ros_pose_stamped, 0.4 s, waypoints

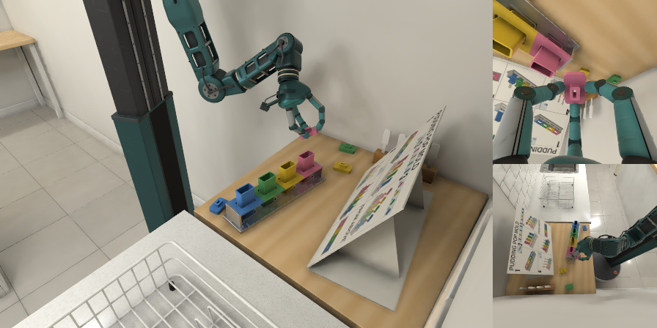R 486 -49 1055, 49 -5 -87, 34 93 13, 34, tips 0 -26 152, 23 13 152, -21 12 151. Base. Camera 599 -906 1549, -28 76 -59, 95 32 -5
pose: {position: {x: 0.4863, y: -0.0493, z: 1.0549}, orientation: {x: 0.184, y: 0.950, z: 0.021, w: 0.252}}
gripper: {position: 0.0344}
thumb: {thumb_x: 0.0000, thumb_y: -0.0261, thumb_z: 0.1516}
index: {index_x: 0.0226, index_y: 0.0131, index_z: 0.1515}
middle: {middle_x: -0.0211, middle_y: 0.0122, middle_z: 0.1510}
base: {forward: 0.0000, left: 0.0000, turn_left: 0.000}

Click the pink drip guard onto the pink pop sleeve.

pose: {position: {x: 0.4916, y: -0.0909, z: 1.0548}, orientation: {x: -0.052, y: 0.998, z: -0.004, w: 0.047}}
gripper: {position: 0.0197}
thumb: {thumb_x: 0.0000, thumb_y: -0.0133, thumb_z: 0.1462}
index: {index_x: 0.0086, index_y: 0.0000, index_z: 0.1439}
middle: {middle_x: -0.0096, middle_y: 0.0047, middle_z: 0.1459}
base: {forward: -0.0001, left: 0.0000, turn_left: 0.000}
